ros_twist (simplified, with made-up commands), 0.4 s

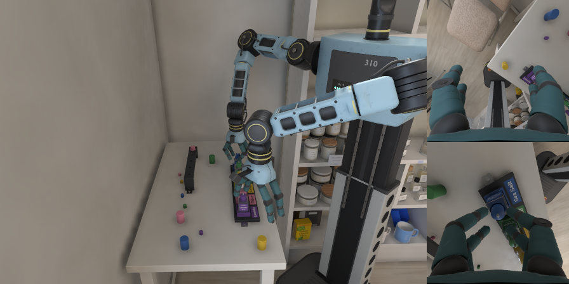R 242 -418 92, 0 0 -100, -45 89 0, 29, tips 19 -23 131, 19 22 131, -19 22 131, -19 -22 131. L 520 0 243, 0 0 -100, 0 -100 0, 112, tips 19 66 131, 19 -66 131, -19 -66 131, -19 66 131. Base. Camera 958 430 741, -51 -73 -46, -81 59 -4

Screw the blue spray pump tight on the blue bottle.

right_twist: {linear: {x: -0.035, y: 0.016, z: -0.001}, angular: {x: 0.03, y: -0.02, z: 2.18}}
right_gripper: {position: 0.029}
right_thumb: {thumb_x: 0.000, thumb_y: 0.000, thumb_z: 0.000}
right_index: {index_x: 0.000, index_y: 0.000, index_z: 0.000}
right_middle: {middle_x: 0.000, middle_y: 0.000, middle_z: 0.000}
right_ring: {ring_x: 0.000, ring_y: 0.000, ring_z: 0.000}
left_twist: {linear: {x: 0.000, y: 0.000, z: 0.000}, angular: {x: 0.00, y: 0.00, z: 0.00}}
left_gripper: {position: 0.112}
left_thumb: {thumb_x: 0.000, thumb_y: 0.000, thumb_z: 0.000}
left_index: {index_x: 0.000, index_y: 0.000, index_z: 0.000}
left_middle: {middle_x: 0.000, middle_y: 0.000, middle_z: 0.000}
left_ring: {ring_x: 0.000, ring_y: 0.000, ring_z: 0.000}
cmd_vel: {linear: {x: 0.000, y: 0.000}, angular: {z: 0.000}}
